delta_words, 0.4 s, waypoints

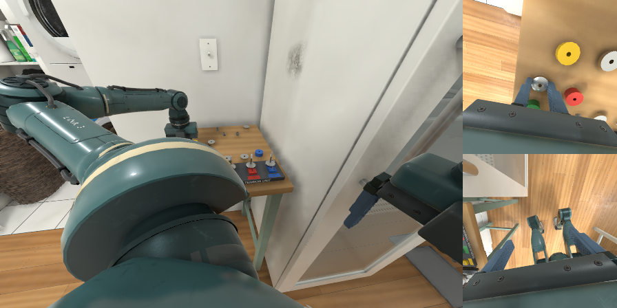R 205 211 72, 0 100 0, 43 0 -90, 110. L -183 364 514, 0 100 0, 99 0 14, 32. Base. Head 65 36. Camera 378, 0 59 81, 100 0 0

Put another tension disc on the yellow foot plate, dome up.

L right 20 up 44 near 22 close 8 B500500500 E500500
